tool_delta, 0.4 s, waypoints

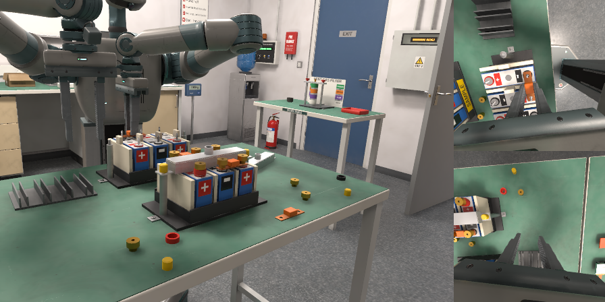R -286 175 727, 0 100 0, -89 0 -47, 47. L -286 247 1107, 0 100 0, -64 0 77, 22. Base. Camera 378, 1 26 97, 100 -5 0

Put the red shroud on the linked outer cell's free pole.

R500500500 L500500501500501500515 B500500500
